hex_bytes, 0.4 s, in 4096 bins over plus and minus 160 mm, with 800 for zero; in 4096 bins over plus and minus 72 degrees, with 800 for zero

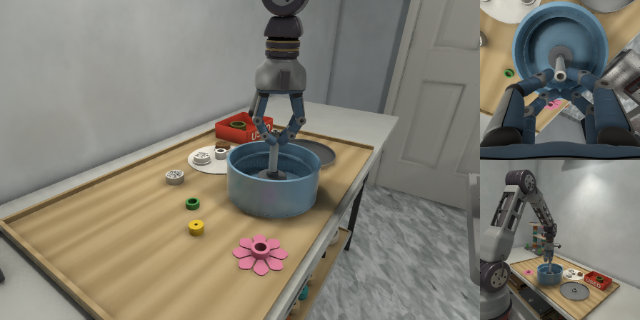R 75 208 535, 0 100 0, 100 0 4, 17, tips 18 -16 146, 18 17 147, -18 8 144, -18 -8 144. Base. Camera 362, 1 44 90, 100 -1 0

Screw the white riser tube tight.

7FC818800800801752D278007F180080081C7FD80086681A8007A781A800800800
